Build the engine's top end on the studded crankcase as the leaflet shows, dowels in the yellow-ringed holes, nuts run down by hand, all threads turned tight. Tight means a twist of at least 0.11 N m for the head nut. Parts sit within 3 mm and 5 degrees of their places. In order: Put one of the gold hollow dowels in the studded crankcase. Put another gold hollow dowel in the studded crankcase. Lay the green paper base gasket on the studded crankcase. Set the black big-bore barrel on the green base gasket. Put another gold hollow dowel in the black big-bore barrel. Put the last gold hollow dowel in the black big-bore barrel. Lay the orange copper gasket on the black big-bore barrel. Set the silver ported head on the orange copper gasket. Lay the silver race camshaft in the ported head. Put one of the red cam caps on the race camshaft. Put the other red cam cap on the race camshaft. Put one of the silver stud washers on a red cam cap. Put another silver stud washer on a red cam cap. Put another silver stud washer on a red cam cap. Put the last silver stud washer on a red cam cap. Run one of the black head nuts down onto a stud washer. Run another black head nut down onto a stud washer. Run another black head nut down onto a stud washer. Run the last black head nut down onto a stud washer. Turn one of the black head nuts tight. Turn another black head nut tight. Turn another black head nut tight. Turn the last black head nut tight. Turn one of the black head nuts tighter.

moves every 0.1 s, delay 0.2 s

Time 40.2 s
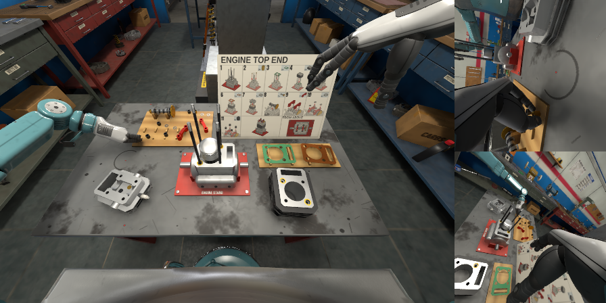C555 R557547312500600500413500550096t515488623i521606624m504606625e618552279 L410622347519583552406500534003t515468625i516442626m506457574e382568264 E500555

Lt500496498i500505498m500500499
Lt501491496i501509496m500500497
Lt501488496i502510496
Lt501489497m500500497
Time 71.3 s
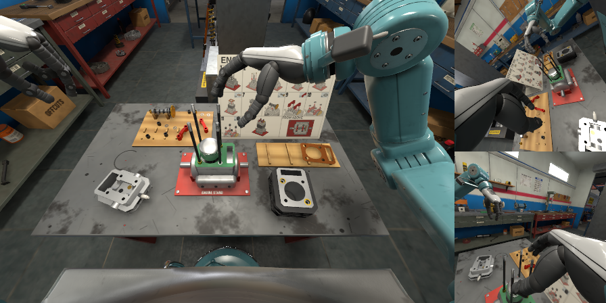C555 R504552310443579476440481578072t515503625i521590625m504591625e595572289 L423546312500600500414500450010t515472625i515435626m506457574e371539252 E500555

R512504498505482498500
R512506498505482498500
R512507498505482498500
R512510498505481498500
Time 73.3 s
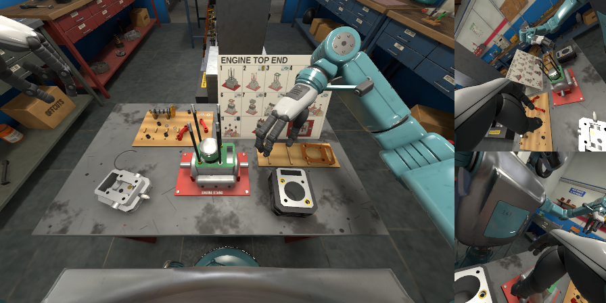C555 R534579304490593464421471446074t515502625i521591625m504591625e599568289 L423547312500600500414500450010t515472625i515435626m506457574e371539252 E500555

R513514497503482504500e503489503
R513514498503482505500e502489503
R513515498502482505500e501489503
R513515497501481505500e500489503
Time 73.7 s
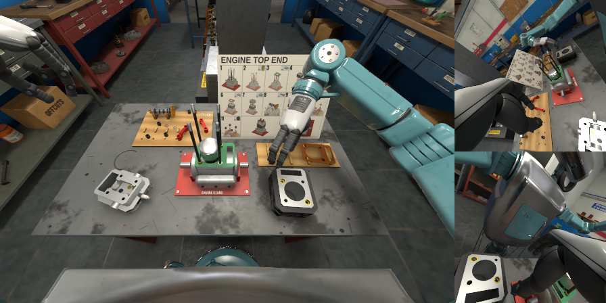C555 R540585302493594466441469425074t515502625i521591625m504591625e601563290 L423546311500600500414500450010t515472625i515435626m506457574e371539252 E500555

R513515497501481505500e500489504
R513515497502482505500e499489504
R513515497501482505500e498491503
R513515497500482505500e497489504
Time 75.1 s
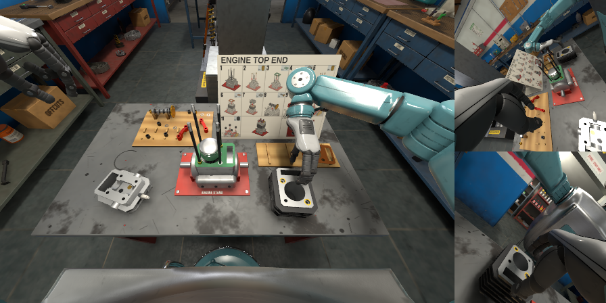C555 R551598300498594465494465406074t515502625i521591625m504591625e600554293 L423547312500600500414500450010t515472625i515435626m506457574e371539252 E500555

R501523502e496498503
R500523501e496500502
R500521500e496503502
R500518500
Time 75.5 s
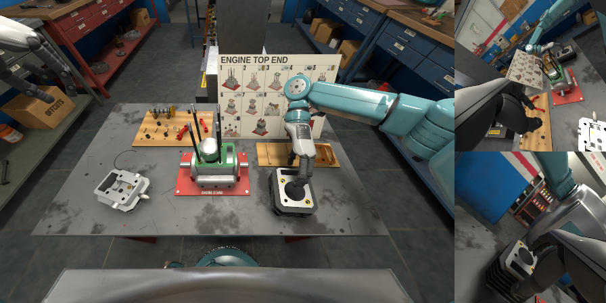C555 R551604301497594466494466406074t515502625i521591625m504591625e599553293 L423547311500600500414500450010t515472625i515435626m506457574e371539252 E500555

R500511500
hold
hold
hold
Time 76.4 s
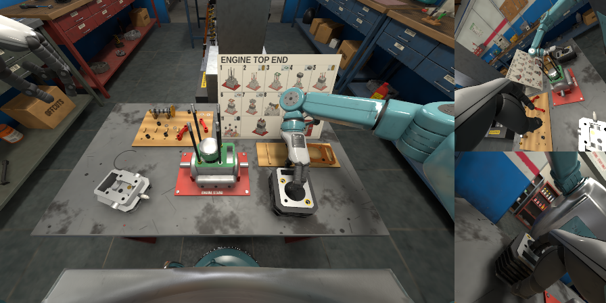C555 R551612301497594466494466406068t515505625i521588625m504588625e597555294 L423546311500600500414500450010t515472625i515435626m506457574e371539252 E500555

Ri500495500m500495500
Rt500504500i500495500m500495500
Rt500504500i500495500m500495500
Ri500495500m500495500
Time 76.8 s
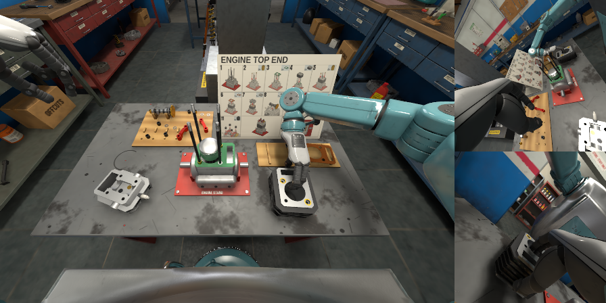C555 R551612301497594466494466406060t515508625i521583625m504583625e597555294 L423546311500600500414500450010t515472625i515435626m506457574e371539252 E500555

Rt500504500i500495500m500495500
Rt500504500i500495500m500495500
Rt500504500i500499500m500495500
Rt500500499m500499500
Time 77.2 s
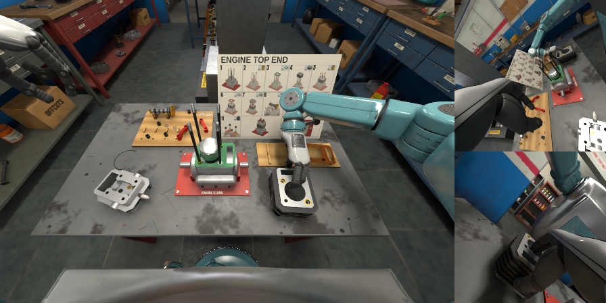C555 R551612301497594466494466406051t515512625i521578625m504578625e597555294 L423546311500600500414500450010t515472625i515435626m506457574e371539252 E500555

Rt501513498i500491499m500496499
Rt502527495i499482497m500492498
Rt503536491i499476494m500488496
Rm500488496
Rt503536490i500474493m500485496
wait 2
Rt503537489
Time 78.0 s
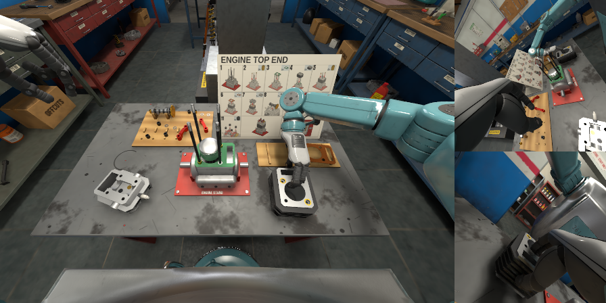C555 R551612301497594467494467406044t515516624i520575625m504576625e597555294 L423546311500600500414500450010t515472625i515435626m506457574e371539252 E500555

R500497500
R500491500
R498480501500502500500
R494469502499505500500
R489457503499510500500
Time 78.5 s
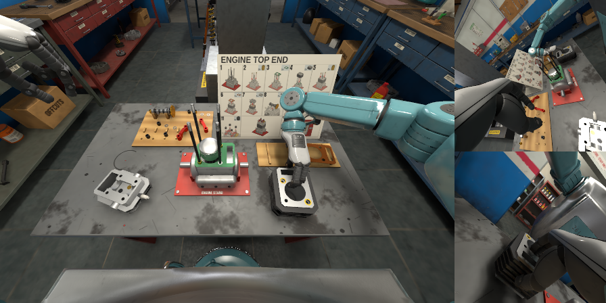C555 R551611301497594467494467406044t515515624i521574625m504575626e598554294 L423546311500600500414500450010t515472625i515435626m506457574e371539252 E500555

R485450504499514501500e506479499
R483447504498516501500e505477499
R482447503498516501500e504478499
R482448503498516501500e504478498
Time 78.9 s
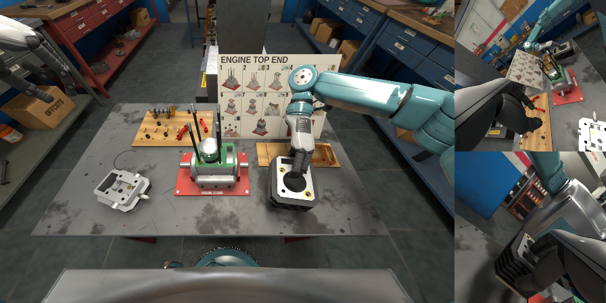C555 R546593302492595469478468408044t515515625i521574626m504575626e601545293 L423546311500600500414500450010t515472625i515435626m506457574e371539252 E500555

R483448504498516501500e504478497
R483447504498517501500e503478497
R482448503498517501500e502478497
R482448503499516501500e501481497
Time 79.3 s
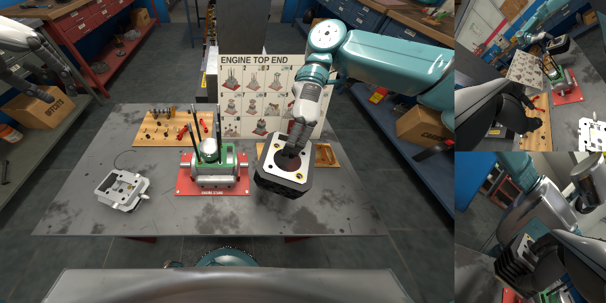C555 R539574304486595471459468415044t515515625i521574626m504575626e603538292 L423547312500600500414500450010t515472625i515435626m506457574e371539252 E500555

R482448503499516501500e500488498
R482449504498517501500e498496500
R482453504498517502500e496499502
R482463503499517502500e497502502
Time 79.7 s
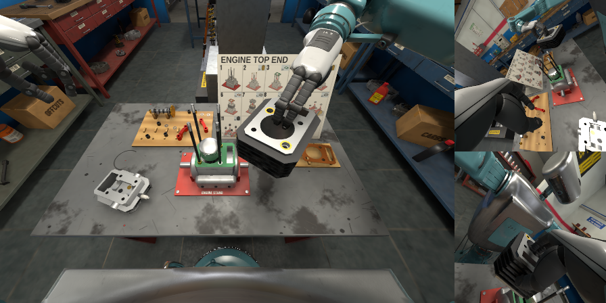C555 R531552305479595476439468427044t515515625i521574626m504575626e603530291 L423546311500600500414500450010t515472625i515435626m506457574e371539252 E500555

R481477503499518502500
R480489504499518502500
R481495504499518502500
R481497503499519502500
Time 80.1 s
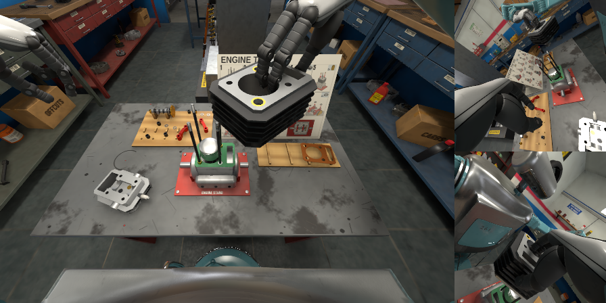C555 R521537307473595483421468448044t515515625i521574626m504575626e602529291 L423546311500600500414500450010t515472625i515435626m506457574e371539252 E500555

R480499503500519501500
R480500504500519501500
R480501504500519502500e506493494
R481502504500518502500e505490494
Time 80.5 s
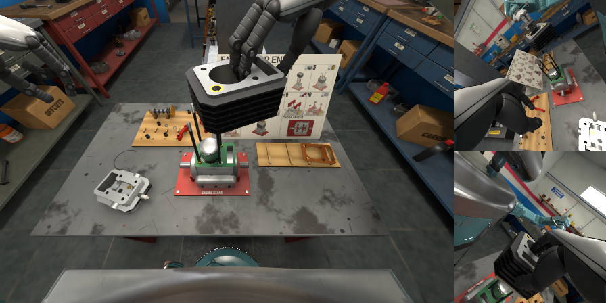C555 R512538309470595491409468472044t515515625i521574626m504575626e604527290 L423546311500600500414500450010t515472625i515435626m506457574e371539252 E500555

R481502503500517502500e503488495 Le500498499
R485500503500513502500
R493497501501507502500
R500497500501502502500
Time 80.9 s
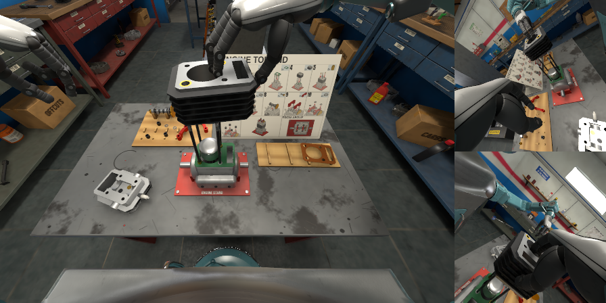C555 R504540311468595498405468496044t515515625i521574626m504575626e605522288 L423546311500600500414500450010t515472625i515435626m506457574e371538252 E500555

hold
hold
R500496499500500503500
hold
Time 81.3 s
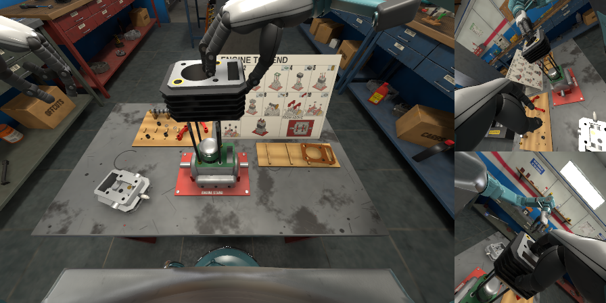C555 R503540311468595500405468500044t515515625i521574626m504575626e605522288 L423547312500600500414500450010t515472625i515435626m506457574e371538252 E500555

hold
hold
R500503500501501502500
R499508500502501503500
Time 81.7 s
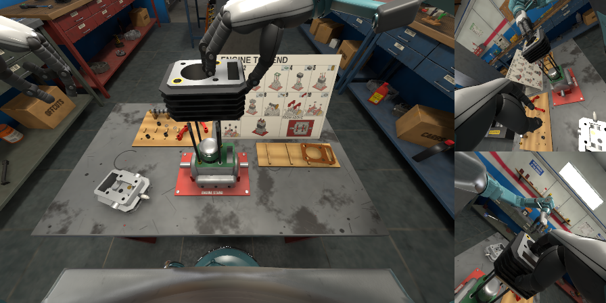C555 R503540311467594500406467500044t515515625i521574626m504575626e605522288 L423547312500600500414500450010t515472625i515435626m506457574e371538252 E500555

R500510499502501503500
R500507499502501502500
R500505499
R500502499501501502500
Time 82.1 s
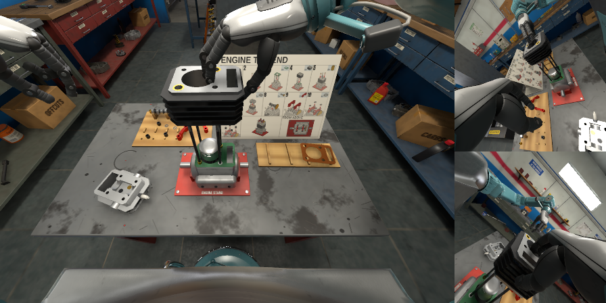C555 R503544311465594502406465500044t515515625i521574626m504575626e607524287 L423547312500600500414500450010t515472625i515435626m506457574e371538252 E500555

R500502500
R501501500
hold
hold
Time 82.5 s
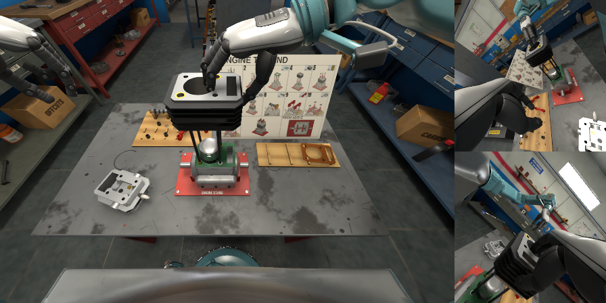C555 R502547312465594504406465501044t515515625i521574626m504575626e607526287 L423547312500600500414500450010t515472625i515435626m506457574e371538252 E500555

hold
hold
hold
R500496499
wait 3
R501508499e502504499
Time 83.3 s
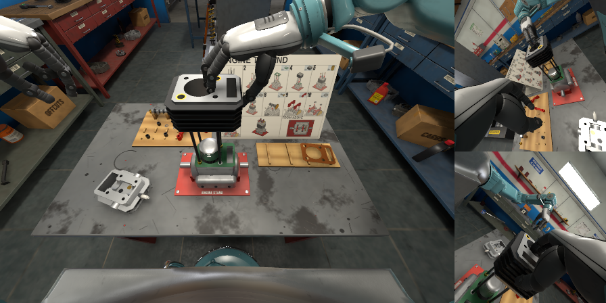C555 R502548311465594504406465501044t515515625i521574626m504575626e607526287 L423547312500600500414500450010t515472625i515435626m506457574e371538252 E500555

R501520499e503508499
R501528499e503513500
R500528500e503513500
R500528499
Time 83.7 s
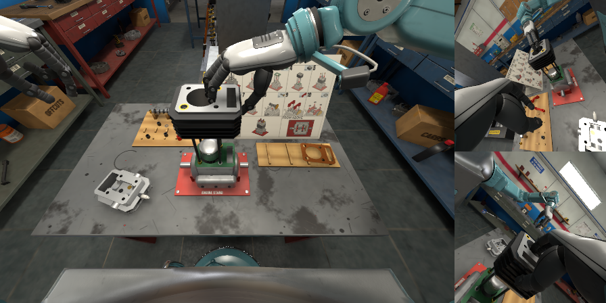C555 R503556311465594504406465501044t515515625i521574626m504574626e608529287 L423547312500600500414500450010t515472625i515435626m506457574e371538252 E500555

R500526499
R501522499
R501518499
R500518499
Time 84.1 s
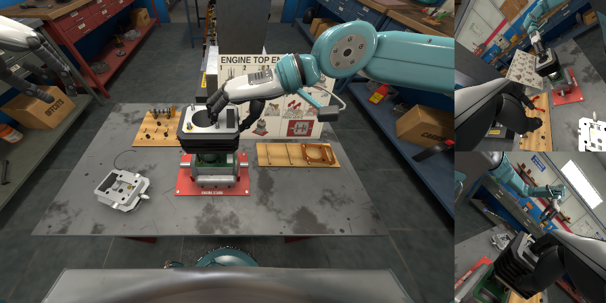C555 R502568311465594504406465501044t515515625i521574626m504575626e609533287 L423547312500600500414500450010t515472625i515435626m506457574e371538252 E500555

R500521499
R500521499
R501520499e499509500
R500513499
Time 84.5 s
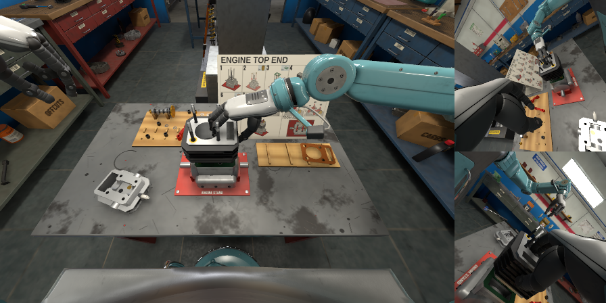C555 R502579311465594504406465501044t515515625i521574626m504574626e609540288 L423547312500600500414500450010t515472625i515435626m506457574e371538252 E500555

R500507499
R500503499
R501502500
hold
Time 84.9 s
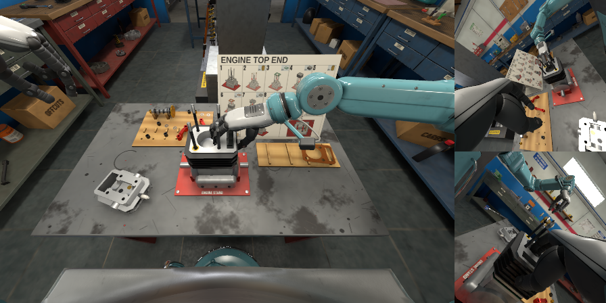C555 R502584311465594504406465501044t515515625i521574626m504574626e609541288 L423547312500600500414500450010t515472625i515435626m506457574e371538252 E500555

hold
hold
R501497500
hold
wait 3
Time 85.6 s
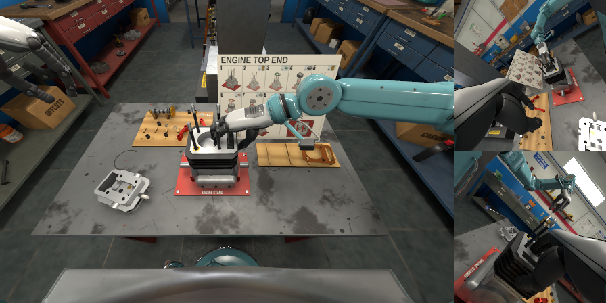C555 R503585311465594504406465501044t515515624i521574626m504575626e609542288 L423547312500600500414500450010t515472625i515435626m506457574e371538252 E500555

Rt504538489i499477493m500486494
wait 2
R500500500500500500500t503527494i500483496m500490497 L505507509500497500500t500501500i500499500
Rt501508499i500495499m500497499 L510516519499493500500
Rt500499500i500501500m500501500 L514524527498490499500
Rt500499500i500501500m500501500 L516528532499488499500
Rt500499500i500502500m500502500 L518530534499486499500
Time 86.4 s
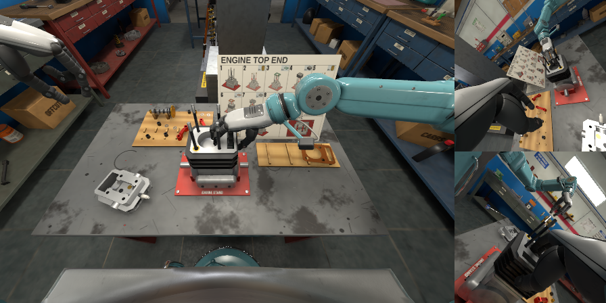C555 R503585312466594504406466501046t515514624i521575626m505575626e609542288 L426551317501600499417500444012t515472625i516435626m506457575e371539254 E500555

Rt500498500i500502500m500502500 L519531535499486499500
Rt500496500i500506500m500506500 L519531536499486498500
R500499499t500491500i500511500m500511500 L518531537500486498500
R500494499t500491500i500512500m500512500 L518531536500486499500
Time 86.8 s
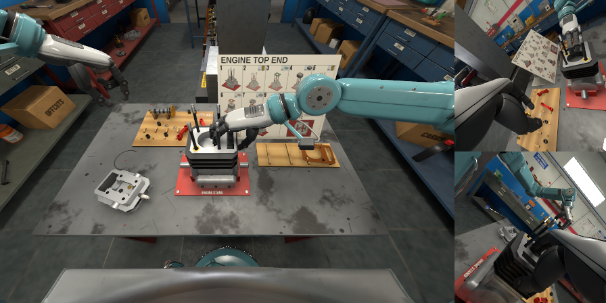C555 R503585312465594504406465501053t515511624i521578626m505579626e609542288 L435566334503600496432499427012t515473625i516434626m506457575e377545266 E500555

R499488499t500494500 L518531536500486499500e517510522
R499485500t500498500 L519531536500486498500e518510522
R501483500m500501500 L519531536500486498500
R510481500t500501500 L518532536500486498500
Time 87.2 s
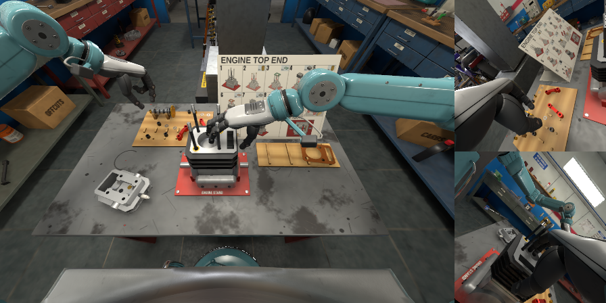C555 R502580311465594504406465501072t515503625i521590626m504590626e609540288 L443580349507600495448500414012t515473625i516434626m506457575e384550276 E500555

R518477500 L518531536500486498500
R520468499 L519531535500486498500
R516459499e510483489 L518531536500485498500
R512453500e504479493 L518532536500485498500
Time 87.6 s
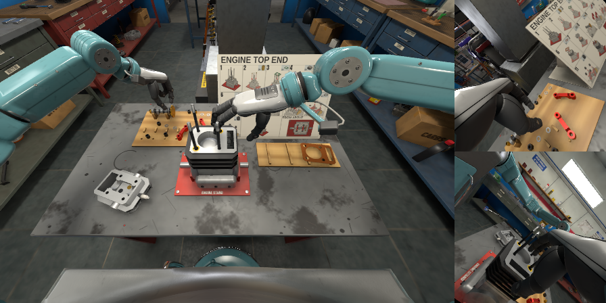C555 R508569311465594504406465501072t515503625i521590626m504590626e614537284 L451593365511599495467499406012t515473625i516434626m506457575e396556286 E500555

R511453500500501499500e503481494 L518531536501486499500
R522468500499506496500e510482486 L518531535501486499500
R534483500498511492500 L517529534501487498500
R540491499498513491500 L515525529501489498500
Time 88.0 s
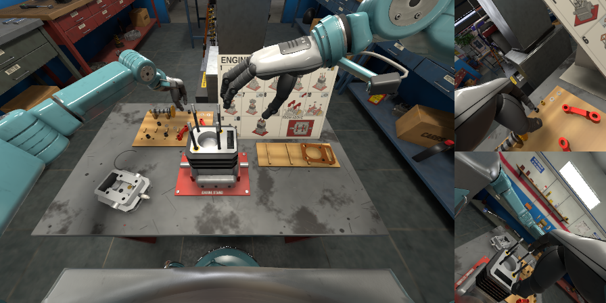C555 R514553311466594505406466503072t515503625i521590626m504590626e615531281 L458605378513599497485499401012t515473625i516434626m506457575e408560292 E500555

R542494501497514490500 L511519523501491499500
R542495501496514490500 L506510513501494500500
R541495501496514490500
R541495500496514490500e512495478 L500500501
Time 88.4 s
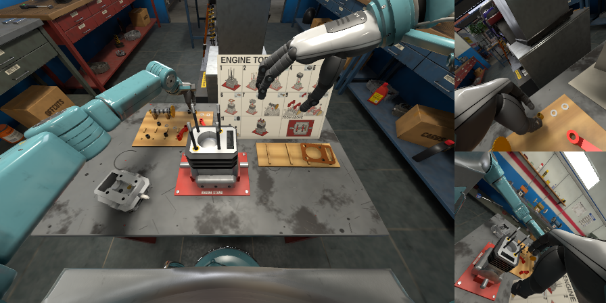C555 R534549312483598506405482525072t515503625i521590626m504590626e624525269 L464615390516599499500499400012t515473625i516434626m506457575e427562299 E500555

R540495501496514491500e509495481
R536495502496513492500e507497485
R529496501496510493500
R516498500498505496500
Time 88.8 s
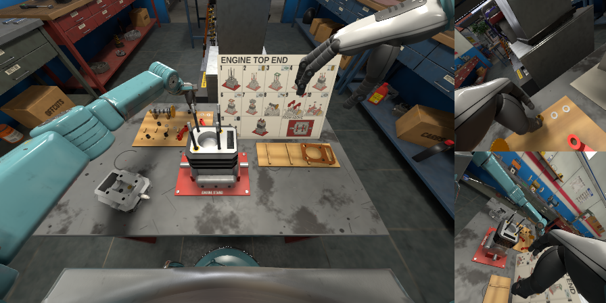C555 R552547312496600502411496545072t515503625i521590626m504590626e629524261 L464615390516599500501500400012t515473625i516434626m506457575e428562299 E500555

R505499500499502499500
hold
hold
hold
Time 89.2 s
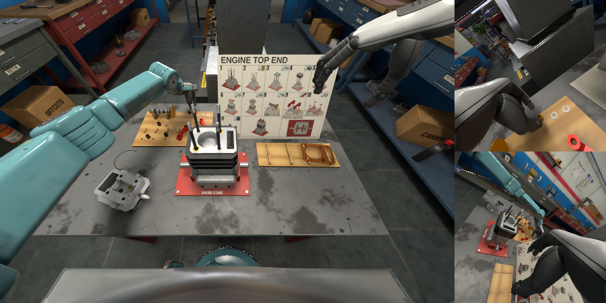C555 R556546312499600500413500550072t515503625i521590626m504590626e630524259 L464615390516599500501500400012t515473625i516434626m506457575e428562299 E500555

hold
hold
R500500501
R500501501
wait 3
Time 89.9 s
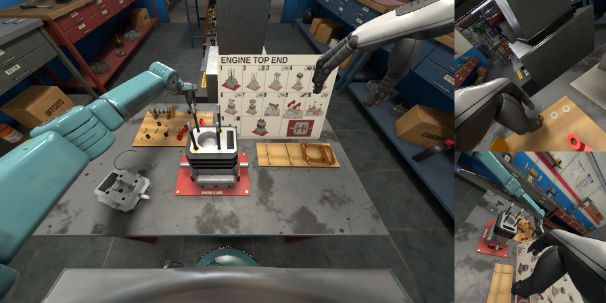C555 R556546312500600500413500550072t515503625i521590626m504590626e629524259 L464615390516599500501500400012t515473625i516434626m506457575e427562299 E500555

L500507501
L501513501
L501515501
L500513501
L500508500
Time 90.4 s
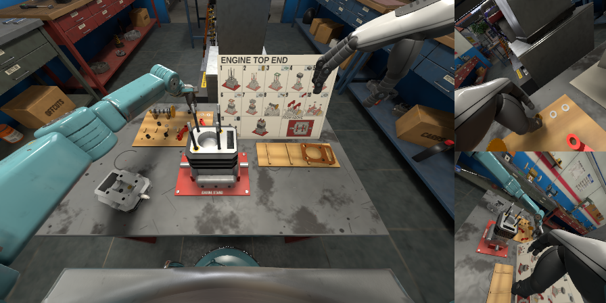C555 R556546312500600500413500550072t515503625i521590626m504590626e629524259 L464619390516599500501500400012t515473625i516434626m506457575e430564299 E500555

hold
hold
hold
hold
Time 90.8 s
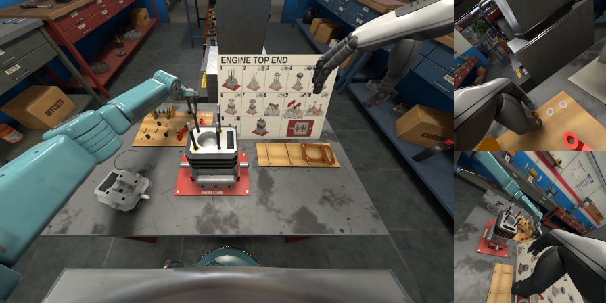C555 R556546312500600500413500550072t515503625i521590626m504590626e629524259 L464622390516599500501500400012t515473625i516434626m506457575e431565299 E500555

Lt500494500i500505500
hold
Lt500494500i500506500
Lt500494500i500506500
Lt500495500i500506500
Lt500495500i501506500
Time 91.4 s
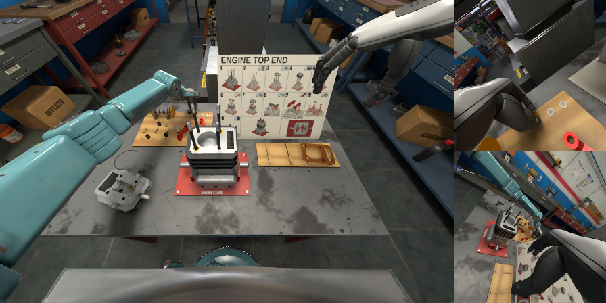C555 R556546312500600500413500550072t515503625i521590626m504590626e629524259 L464622390516599500501500400003t515467625i516440626m506457575e431565299 E500555

Lt501497498i501504498m500500499
Lt501493497i502508497m500500497
Lt501489495i502511495
Lm500500497
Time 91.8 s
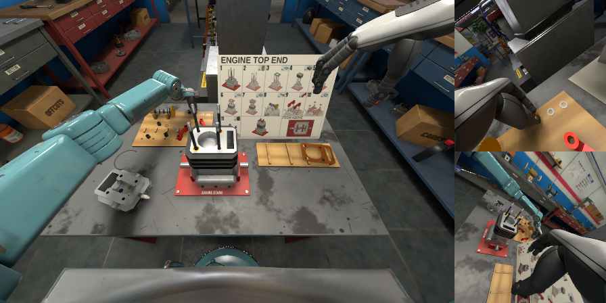C555 R556546312500600500413500550072t515503625i521590626m504590626e629524259 L464622391516599500501500400001t515465625i516442626m506457574e430565299 E500555

Lt501489497m500500497
Li501510497m500500497
Lm500500497
hold
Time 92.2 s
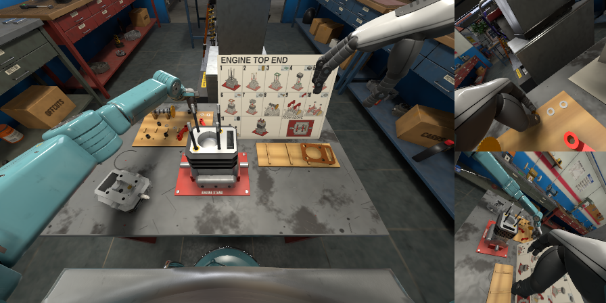C555 R556546312500600500413500550072t515503625i521590626m504590626e629524259 L464622390516599500501500400000t515465624i516443625m506456570e431565299 E500555

Lm500500497
L500496500
L500489500500501500500t501491497i501509497m500500497
L503482494500504500500m500500497
